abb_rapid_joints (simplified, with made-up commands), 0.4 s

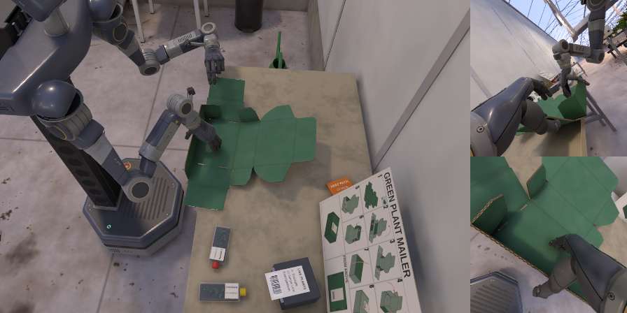R joints 18 37 -62 104 21 -104 55, 414 -24 34, -28 6 -96, 96 0 -28, 96, tips 16 -8 123, 21 106 124, 4 110 124, -13 107 122, -28 104 102. L joints 61 31 -39 80 106 -102 -77, 432 215 118, 15 -71 -68, -13 67 -73, 53, tips 15 -11 125, 24 -79 126, 6 -80 126, -10 -40 66, -21 -39 59. Torso joints 532. Base. Camera 592 -809 1119, -3 55 -83, 100 8 1
T_ROB_R: MoveAbsJ [17.8,37.3,-62.5,104.2,21.1,-103.6,54.6], v10, fine, tool0;
T_ROB_R: g_MoveTo 96.0;
T_ROB_R: Set_thumb [15.6,-8.5,122.9];
T_ROB_R: Set_index [21.1,105.7,124.2];
T_ROB_R: Set_middle [3.9,110.2,123.7];
T_ROB_R: Set_ring [-12.5,106.7,121.6];
T_ROB_R: Set_little [-28.1,104.4,102.2];
T_ROB_L: MoveAbsJ [61.5,30.5,-38.5,80.0,105.5,-102.0,-77.1], v10, fine, tool0;
T_ROB_L: g_MoveTo 53.3;
T_ROB_L: Set_thumb [15.1,-11.4,124.7];
T_ROB_L: Set_index [23.6,-79.5,125.6];
T_ROB_L: Set_middle [6.3,-79.9,125.8];
T_ROB_L: Set_ring [-9.7,-39.9,66.1];
T_ROB_L: Set_little [-21.1,-39.3,59.4];
Set_torso [532.3];
Set_base [0.0,0.0,0.0];

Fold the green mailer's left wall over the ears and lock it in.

T_ROB_R: MoveAbsJ [17.9,37.2,-61.5,101.6,23.7,-103.1,53.3], v30, fine, tool0;
T_ROB_R: Set_thumb [15.7,-7.1,123.9];
T_ROB_R: Set_index [21.1,105.6,124.3];
T_ROB_R: Set_middle [4.9,123.1,122.3];
T_ROB_R: Set_ring [-12.6,106.7,121.6];
T_ROB_R: Set_little [-28.2,104.3,102.2];
T_ROB_L: MoveAbsJ [51.9,38.4,-43.8,91.5,100.4,-92.0,-61.3], v300, fine, tool0;
T_ROB_L: g_MoveTo 64.4;
T_ROB_L: Set_thumb [15.2,-6.1,123.5];
T_ROB_L: Set_index [23.6,-85.4,125.4];
T_ROB_L: Set_middle [6.3,-85.8,125.5];
T_ROB_L: Set_ring [-9.7,-40.0,66.2];
T_ROB_L: Set_little [-20.9,-39.2,59.3];
Set_torso [531.0];
Set_base [0.1,0.0,0.0];
